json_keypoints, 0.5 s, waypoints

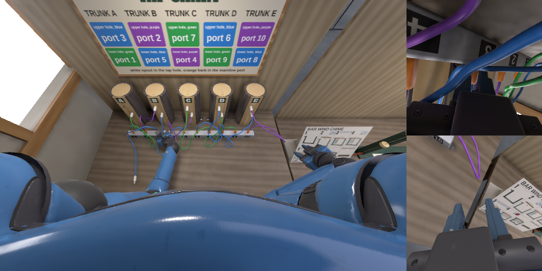R 333 -461 1136, 59 -9 -80, 53 -71 47, 37. L 559 308 911, 70 59 -41, -65 76 -1, 14. Base. Head 0 62. Camera 96 1 1737, 47 0 -88, 0 -100 0
{"right": {"points": [261.6, -450.9, 1232.3, 317.6, -441.5, 1122.9, 347.7, -481.4, 1149.4]}, "left": {"points": [475.4, 237.6, 960.3, 548.0, 321.1, 910.8, 570.2, 295.0, 911.1]}, "base": [0.0, 0.0, 0.000], "head": [0.000, 1.081]}

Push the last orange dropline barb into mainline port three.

{"right": {"points": [260.7, -451.7, 1232.4, 316.7, -442.2, 1123.0, 346.8, -482.2, 1149.6]}, "left": {"points": [474.5, 237.3, 963.1, 551.8, 315.3, 913.7, 564.7, 300.0, 913.8]}, "base": [-0.2, -0.2, 0.000]}
